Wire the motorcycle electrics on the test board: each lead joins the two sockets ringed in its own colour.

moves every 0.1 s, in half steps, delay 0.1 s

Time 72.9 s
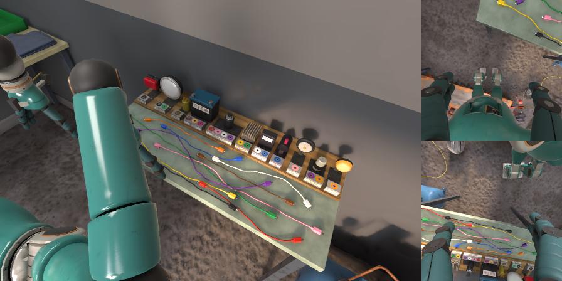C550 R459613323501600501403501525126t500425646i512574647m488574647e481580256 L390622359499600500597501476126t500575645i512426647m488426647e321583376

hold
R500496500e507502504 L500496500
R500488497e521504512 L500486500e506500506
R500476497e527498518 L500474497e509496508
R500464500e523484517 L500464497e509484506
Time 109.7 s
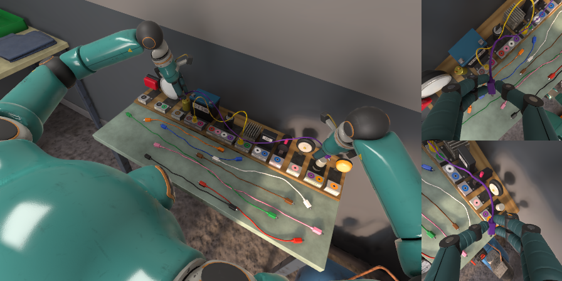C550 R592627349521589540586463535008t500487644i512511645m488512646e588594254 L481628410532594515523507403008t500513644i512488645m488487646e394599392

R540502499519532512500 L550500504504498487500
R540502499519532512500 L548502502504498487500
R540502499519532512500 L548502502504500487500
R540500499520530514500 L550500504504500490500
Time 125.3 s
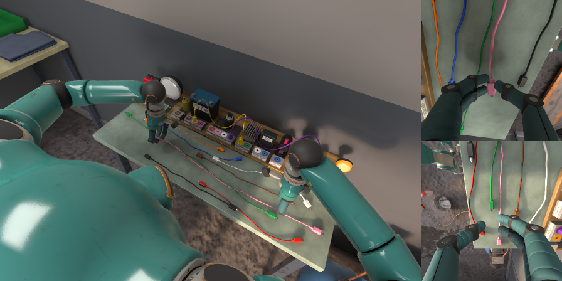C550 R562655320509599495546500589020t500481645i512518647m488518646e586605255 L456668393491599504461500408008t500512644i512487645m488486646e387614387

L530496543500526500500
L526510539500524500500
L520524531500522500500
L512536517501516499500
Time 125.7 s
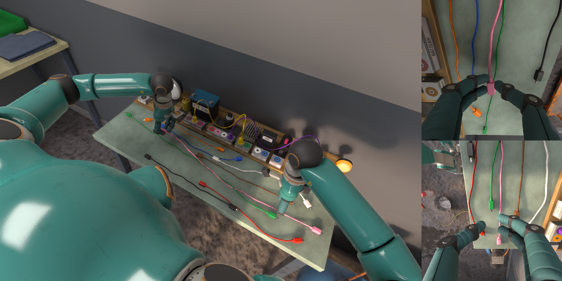C550 R562655320509599495546500589020t500481645i512518647m488518646e586605255 L461667401491599505445499417008t500512644i512487646m488486646e393612389

L504544507503510500500
L501538501
L500524500i500503499m500505499
L500510500t500498499i500501499m500503499
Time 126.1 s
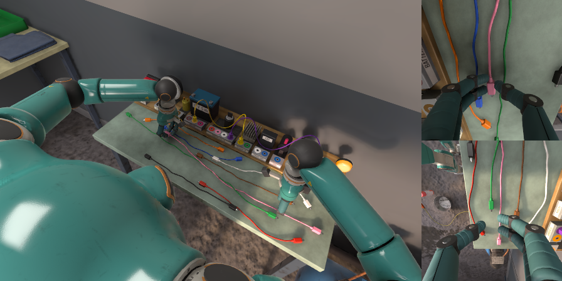C550 R562655320509599495546500589020t500481645i512518647m488518646e586605255 L463676403491599506438500422008t500512644i512487646m488486646e395614388

Lt500503500i500497500m500499500
Lt500506501i500495501m500496500
Lt500506501i500495501
hold
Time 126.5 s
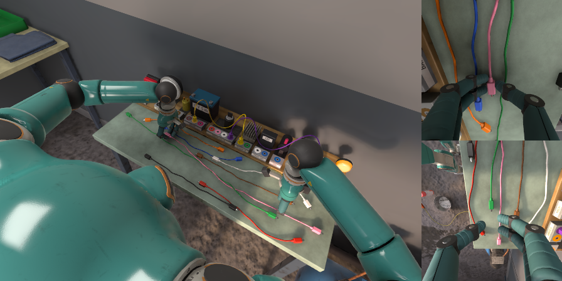C550 R562655320509599495546500589020t500481645i512518647m488518646e586605255 L463677403492599507438500422013t500515644i512485646m488485646e395615388

hold
hold
hold
L499504501t500499500i500501500
L499508501t500495499i500504499m500503499
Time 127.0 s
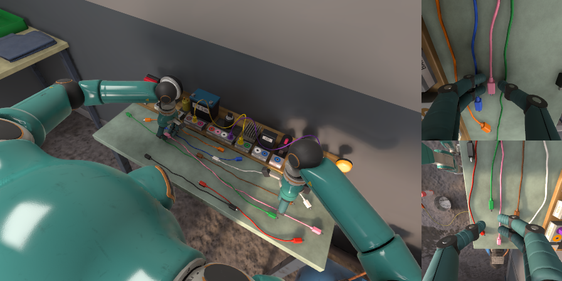C550 R562655320509599495546500589020t500481645i512518647m488518646e586605255 L463677403492599507438500422019t500519645i512482646m488482646e395615388

Lt500496500i500504500m500504500
L499504499t500496501
Lt500497501i500503501m500503501
Lt500496501i500504501m500504501
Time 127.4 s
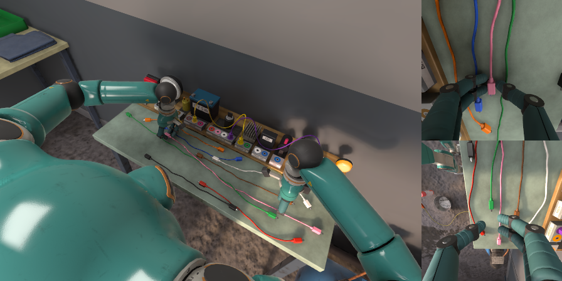C550 R562655320509599495546500589020t500481645i512518647m488518646e586605255 L463677404492599507438500422012t500515645i512485646m488485646e395615388

Lt500499500i500504500m500501500
Lt500498500i500502500m500501500
Lt500493497i500503499m500506498
Lt500487494i500507497m500510496
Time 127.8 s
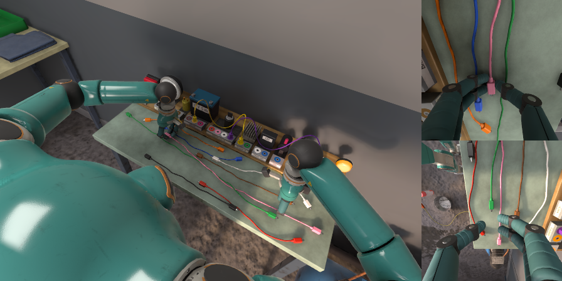C550 R562655320509599495546500589020t500481645i512518647m488518646e586605255 L463677403492599507438500422010t500513646i512487647m488486647e395615388

Lt500484493i500510496m500513495
Lt500485493i500511496m500513495
hold
L500502500
L500492500
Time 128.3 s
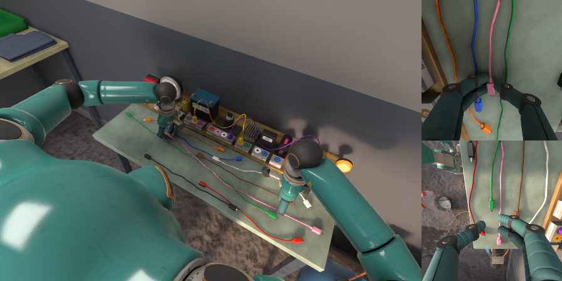C550 R562655320509599495546500589020t500481645i512518647m488518646e586605255 L463677403492599507438500422006t500511645i512488646m488487647e395615388

L499478499
L497454497500498500500
L493438490500496500500
L486446478499490499500t500490496i500507498m500510497
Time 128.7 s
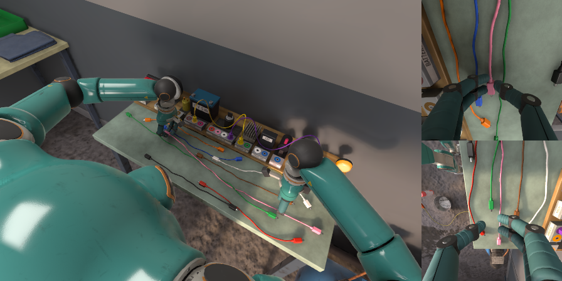C550 R562655320509599495546500589020t500481645i512518647m488518646e586605255 L462672403492599507438500421006t500511645i512488646m488487647e394613388

L477466464497484500500e477496497
L468486450499482501500i500507497e473508493
L465500444499480501500m500510496
L470518451500480500500
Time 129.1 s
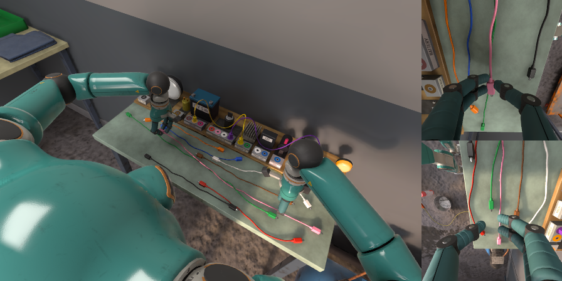C550 R562655320509599495546500589020t500481645i512518647m488518646e586605255 L458664396491599506447500415007t500511645i512488647m488486647e389611388

L477534464500482500500
L486548478499488501500
L496552490499494501500
L500542497
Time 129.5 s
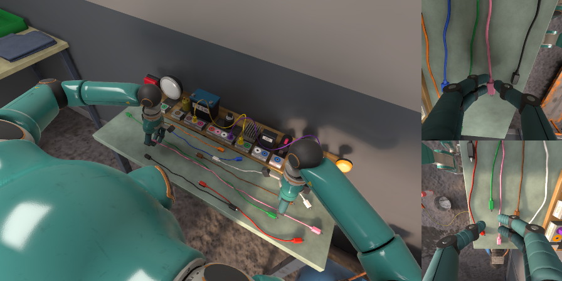C550 R562655320509599495546500589020t500481645i512518647m488518646e586605255 L453672387490599504458500409007t500511645i512488646m488486647e384616385

L500528500
Lt500494497i500504498m500507497
L500504500t500502499i500498499m500500498
Lt500507500i500495500m500496499
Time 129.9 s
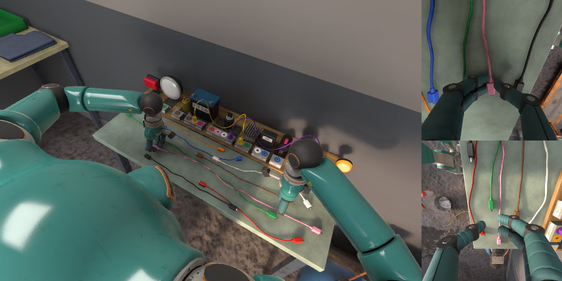C550 R562655320509599495546500589020t500481645i512518647m488518646e586605255 L452677387490599504458499409007t500511645i512488646m488486647e384618385

Lt500507501i500494501m500495500
Lt500506501
Lt500503500m500498500
Lt500501500i500499500
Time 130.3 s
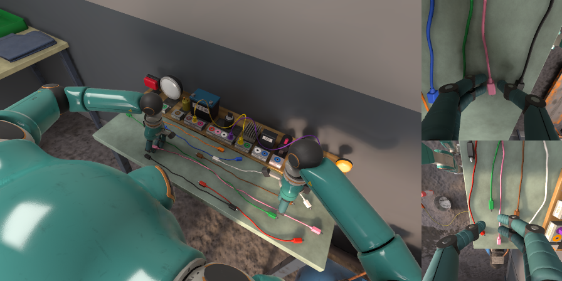C550 R562655320509599495546500589020t500481645i512518647m488518646e586605255 L453677387490599504458500409019t500518646i512483647m488482646e384618385

hold
hold
R500502500 L500490500
R500504500e503488503 L500476500
R500508500e504484501 L496456504
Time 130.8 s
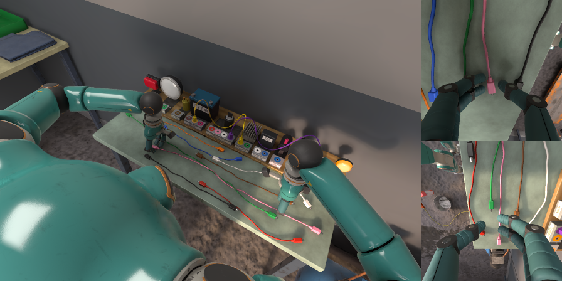C550 R561655320509599495546500589020t500481645i512518647m488518646e586606255 L453676387490599504458500409020t500520646i512482647m488482646e384617385

R500510500e501488501 L489438511
R500512500e500496500 L479428527500504500500
R500514500 L467434543500506500500
R499518499 L453452557500506500500
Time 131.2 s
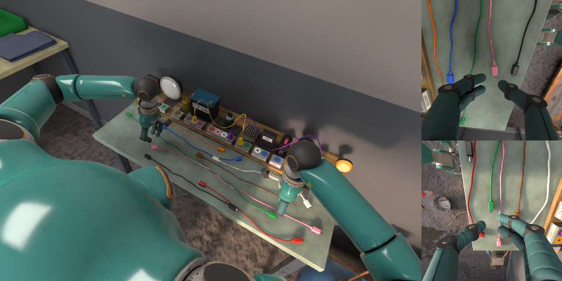C550 R562657320509599495546500589020t500481645i512518647m488518646e587603255 L449662391490599504457500410020t500520646i512482647m488482646e382611387

R500516500 L443468570500508500500
R500516500 L437486573500508500500
R500516500 L439496574500508500500
R500516500 L437500576500506500500
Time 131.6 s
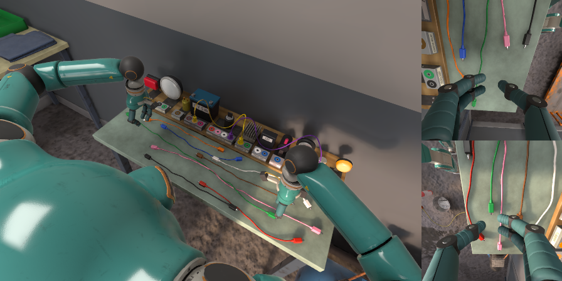C550 R561661320509599495545500589020t500481645i512518647m488518646e586605255 L437656406491599505452500412020t500520646i512482647m488482646e372602385

R500516500 L437504573500506500500
R500514500 L439510574503508500500
R500514500 L439518574503508500500
R500516500 L440528570501508501500
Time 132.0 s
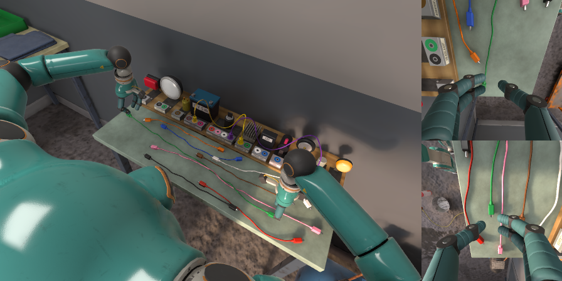C550 R561665320509599495546500589020t500481645i512518647m488518646e586607254 L422659424491599505447500415020t500520646i512482647m488482646e364598382

R500516500 L449538562500508500500
R500514500 L460542547500506500500
R500512500 L472538532501506501500
R500508500 L486526517
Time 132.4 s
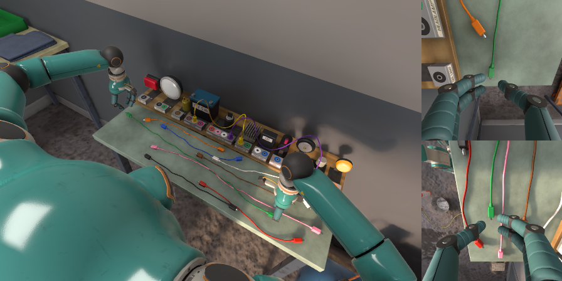C550 R561667320509600495546500589020t500481645i512518647m488518646e586608254 L413666434491600505443499418020t500520646i512482647m488482646e363599382

R500506500 L496516507503502500500
L501508501501502499500
hold
hold
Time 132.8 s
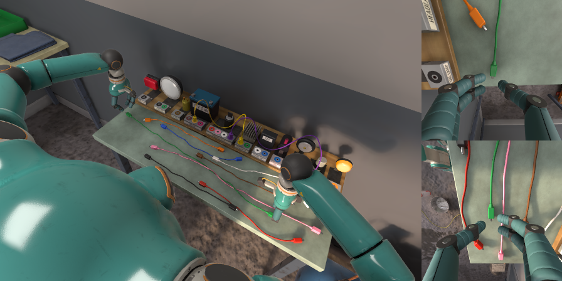C550 R561668320509600495546500589020t500481645i512518647m488518646e585608254 L412669435492599506441500419020t500520646i512482647m488482646e363601381

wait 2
R496506501499502499500 L504506496
R490512504 L510512490500502500500
R486520506500504500500 L514520483500506500500
R486524506500504500500 L515524484500506500500
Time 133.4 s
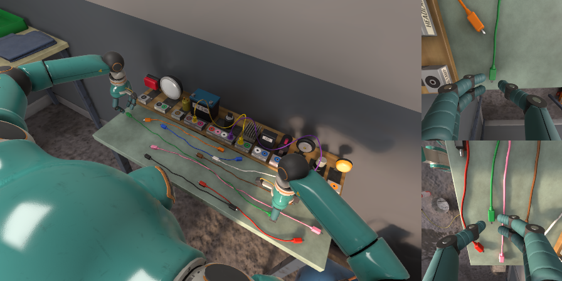C550 R560670321509599495547501589020t500481645i512518647m488518646e585610255 L413671434492599506440500420020t500520646i512482647m488482646e363602381

R492528503500504500500 L510528490
R496528501 L504528496
R500522500 L501522499
R500514500 L500514500
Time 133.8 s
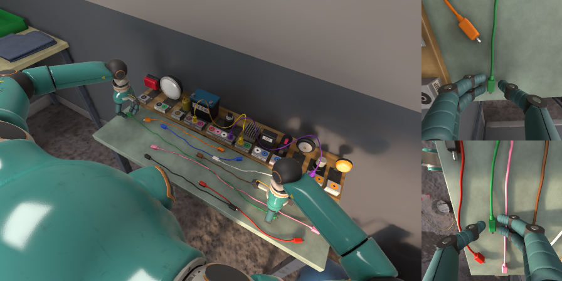C550 R558676322509599494549501587020t500481645i512518647m488518646e584613257 L415676432492599506438500421020t500520646i512482647m488482646e364604381

R500508500 L500508500
Ri500501500
hold
hold
R497502500t500501500i500500501m500499500 L497504500t500498499
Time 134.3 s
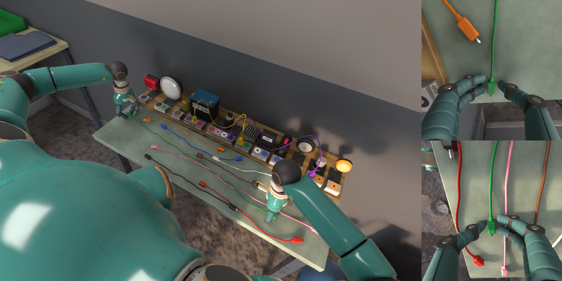C550 R559677322509599495549500587020t500481645i512517646m488518646e584614257 L415677432492599506438500421020t500519645i512482646m488482646e364605381

Rt500505499i500498500m500497499 Lt500494498i500503499m500504499
Rt500508497i500495499m500494498 Lt500490497i500507498m500507498
R497502500t500510496i500493498m500492497 Lt500491497i500508498m500507498
Rt500508497i500493498m500493498 Lt500493498m500506499
Lm500506498
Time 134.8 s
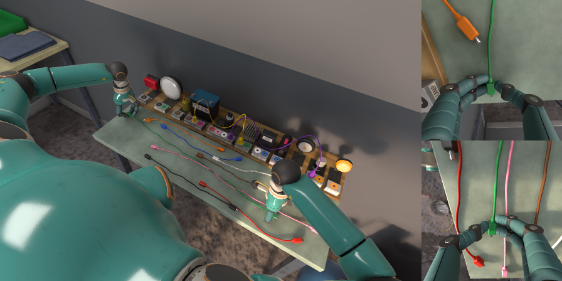C550 R558677322509599495549500587009t500488643i512513645m488514645e584614257 L415678432492600506438500421008t500512643i512487645m488486645e364605381

Ri500495499 Lt500494498i500505499
Lm500506498
Rt500504499i500496499
Rt500503499i500498499m500497499
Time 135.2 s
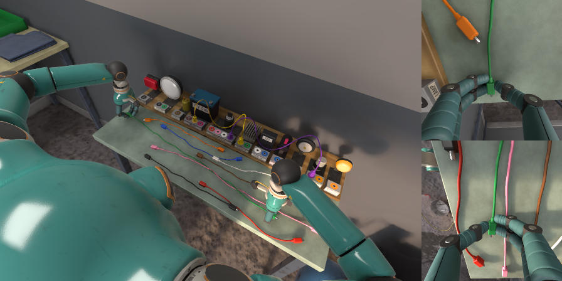C550 R558677322509599495549500587008t500488643i512512645m488513645e584614257 L415678432492599506438500421008t500512643i512487645m488486645e364605381

L500500500
R500492500 L500492500
R499482501 L503480500t500495499m500505499
R496464501503502500500 L506456500501498499500t500497499i500502499m500504499
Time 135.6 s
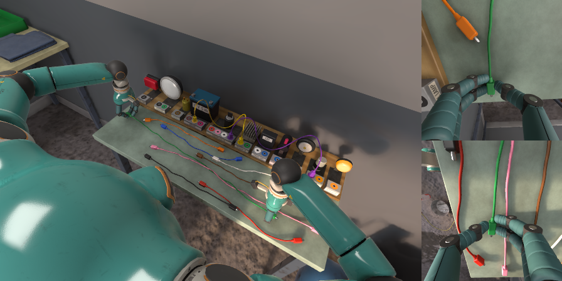C550 R558676322509599495549500587009t500487644i512513645m488514645e584614257 L415676432492599506439500421008t500512644i512488645m488486645e364605381

R493448504506504500500 L506438497503494497500i500503500
R492434506508508500500 L506422494506486494500t500496499
R490426507513514501500 L508414494510478490500e479468490
R492424514516518501500m500496499 L510410498510472487500
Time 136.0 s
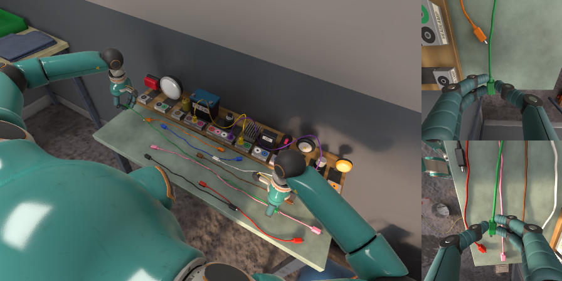C550 R556664323509600499552496585009t500487644i512513645m488514645e585609257 L416662431495599509445505417008t500512644i512488646m488486646e362599381

R495422523517520503500 L509410506510468484500
R502426533516522504500i500497500 L510412513510468484500t500495498i500504499m500505499
R511424544517522503500e504482518 L512410517510468484500
R515424548518520504500 L513410521508468483500
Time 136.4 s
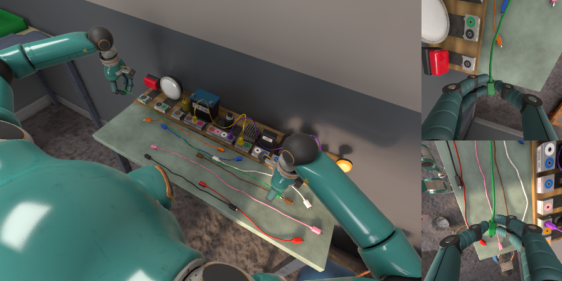C550 R556647329508599511565487575009t500487644i512512645m488513646e586603257 L419643433503598517466517407008t500512644i512488646m488486646e358591379

R515424551517520505500t500504499 L512412525508468483500
R519422552517520505500 L513420527507468482500
R518424554517520505500 L513436527507468482500
R516432552518520507500i500497499 L513456524505470480500
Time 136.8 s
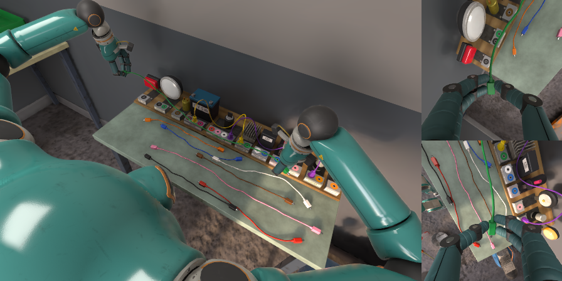C550 R560631340507597523576480562008t500487644i512512646m488514646e587598262 L422624438510596525493526404008t500512644i512488646m488486646e358586380

R516442552518520507500m500495499 L513474524507470479500
R518460551517520508500 L512490525507470479500
R518476551517520508500 L512498525505470480500
R518490551517520508500 L513502527504470479500
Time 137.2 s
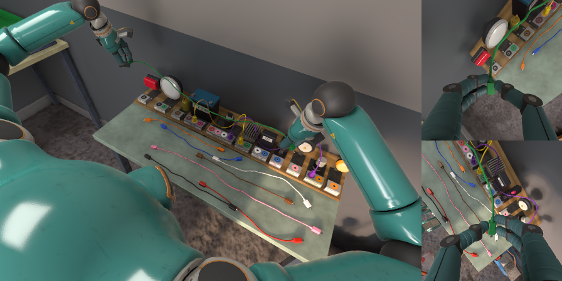C550 R563620352505594534586478547008t500487644i512512646m488513646e586595268 L425620444518593533519529406008t500512644i512488646m488486646e359585380

R519498552517520508500 L514500525504470476500
R518502551519520510500 L513502524504470476500
R518502551519518510500 L513502524501472476500
R516500549519518510500 L513500524501472476500
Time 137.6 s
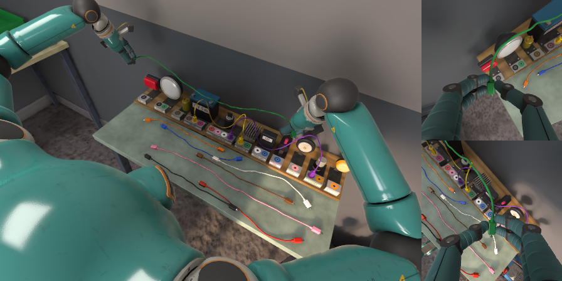C550 R567619363505589545593480531008t500487644i512512646m488513646e585598272 L428620450526588540544526414008t500512644i512488646m488486646e358588380

R513502549517518511500 L514500522502472475500
R498502548517518511500e489528520 L523502511502474475500
R479504544517516511500 L533502498501476476500
R458510543516512510500 L544508484503482480500
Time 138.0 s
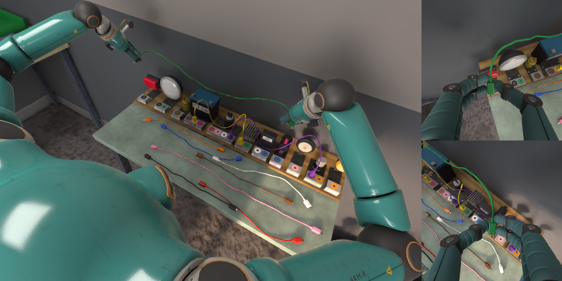C550 R567619375504582557598486514008t500487644i512512646m488513646e583603277 L433620453533581548567516427008t500512644i512488646m488486646e358591379

R443518542516506507500 L553518471505490483500
R435536540520502503500 L557536464510496484500
R434554536523500500500 L559550462514500483500
R441566532528500502500 L556564465518502481500
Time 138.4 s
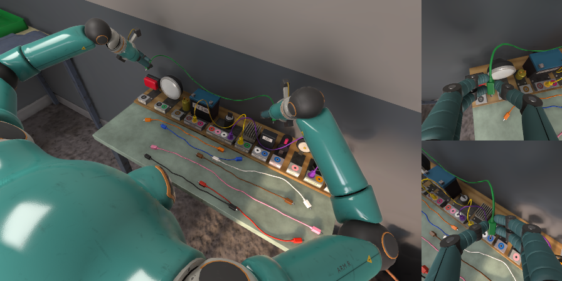C550 R556624383503575566599487510008t500487644i512512646m488513646e580609281 L444625447539574554571512431008t500512644i512488646m488486646e358595379

R449572526534500502500 L548570468524502478500
R465576516537498502500t500506498i500496498m500495498 L534574474525502477500
R477574506538498501500t500505499i500497499 L518574481525502474500
R487576496538498501500t500505498i500496499 L505574489525502474500
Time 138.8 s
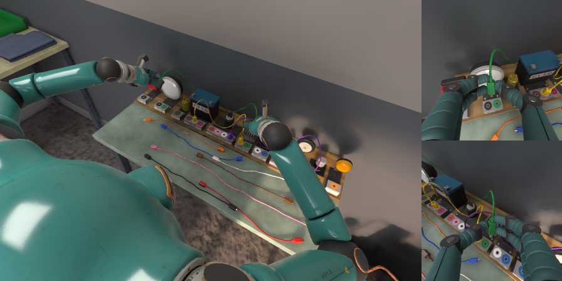C550 R546639389501556583599487508008t500488644i512511645m488513646e574626276 L454640441551557565572512432008t500512644i512488646m488486646e357609375

R494574492537498502500t500507498m500494498e448592430 L498572490527502476500t500493498i500505498m500507498e496620427
R497568492535498501500t500506498e430594434 L497568492525502477500t500494498m500506498e521654398
R496560493535500501500t500507497i500495498m500493498e412594445 L491562494524500478500t500492497i500506498m500507498e545658382
R498548493535500501500t500505498i500496499m500494499e407580455 L491548497524498478500t500493497i500505498e554624390
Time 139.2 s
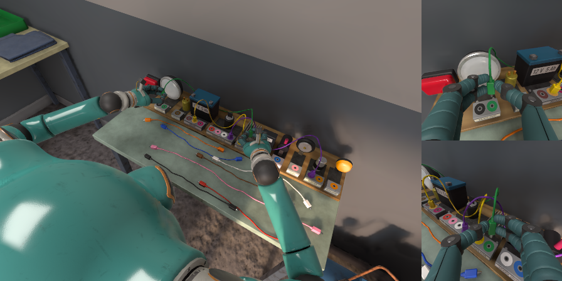C550 R544654388499532595599487506007t500488645i512511646m488513646e563645262 L454654439561534571573511432007t500512645i512488646m488486646e356636359

R498540493534500502500t500506497m500494498e420560464 L493542496524498478500t500492497i500506498e548584413
R501520496530500501500t500505498e446536478 L497524497521500481500t500494498i500504499m500506498e533548443
R500512497520500500500t500506498 L499512499514500488500e519526469
R500504500510500501500 L500502500i500505498e511512486
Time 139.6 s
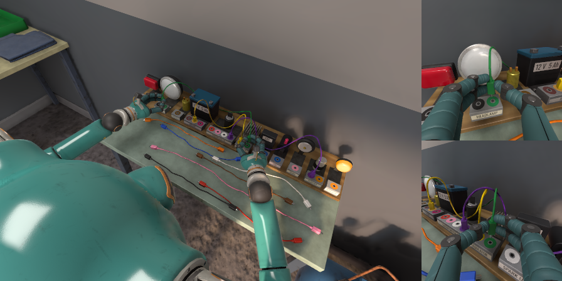C550 R544660387498510599599487503007t500488644i512511646m488513647e547658254 L453661439564514575575511434007t500512645i512488646m488486647e366655340

L500500500501500499500m500507498
L500500500
R500500500 L500502500500500500500
hold
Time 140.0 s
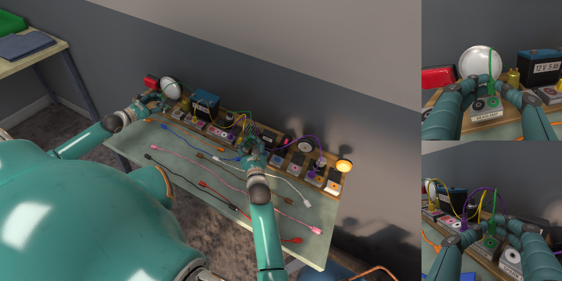C550 R544660387498508600599487503007t500488645i512511646m488513646e546659254 L453661439564511576575511435007t500512645i512488646m488486647e367656338

hold
R500502500501500499500 L501504499503500497500
R500506500503500497500 L501508499504500496500
R499510499503500497500 L501512499504500496500
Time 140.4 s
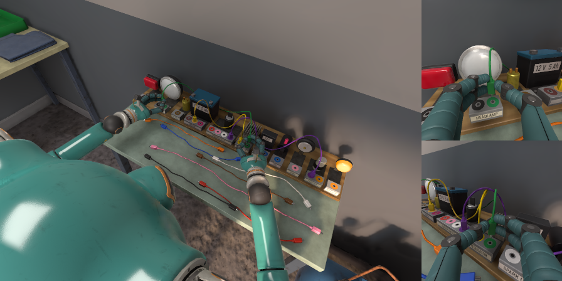C550 R544661387498507600599487503007t500488645i512511646m488513646e546659254 L453661439565510576575511435007t500512645i512488646m488486647e367657338

R499512499 L501514499
R500518500501500499500e484508499 L501520499501500499500
R501522499e484508499 L501522499
R501518499e493504499 L500518500
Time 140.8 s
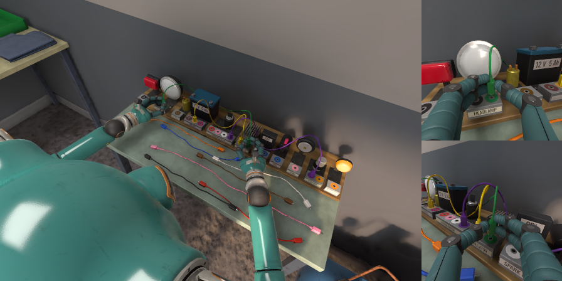C550 R544664387498506600599485503007t500488645i512511646m488513646e544660253 L453665439565507576575511435007t500512645i512488646m488486647e369658336

R500516500e497502500 L500514500
R500514500t500507497i500495498m500493497e497502500 L500514500t500492497i500506498m500508497
Rt500508497i500494498m500492497e499502499 Lt500491496i500507497m500509496
Rt500509496i500493497m500491497 Lt500490496
